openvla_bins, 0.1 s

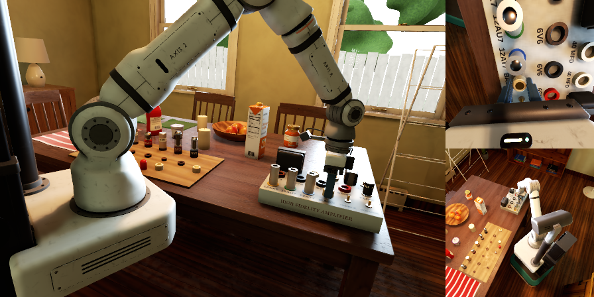R 296 118 732, -5 95 32, 41 -27 87, 29. Base. Camera 400, 6 -94 -32

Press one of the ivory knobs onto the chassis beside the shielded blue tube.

128 128 128 128 128 128 94 128 128 128
